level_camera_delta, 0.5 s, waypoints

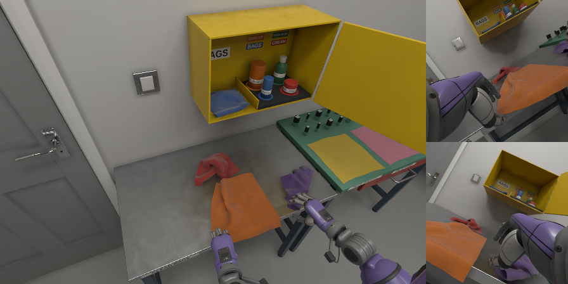R 311 751 415, -43 75 51, -29 -64 71, 35, tips 14 22 124, 21 72 125, 4 72 125, -13 73 122. L 55 774 297, -1 90 44, 27 43 -86, 37, tips 14 -20 124, 22 -72 126, 3 -72 126, -13 -73 122. Base. Camera 824, 1 70 71, 100 -2 0

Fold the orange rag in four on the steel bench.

R483536434500500500501t500500500i500500500m500500500r500500500 L513511470530495501499t501499501i500500500m500500500r500500500 B500500500
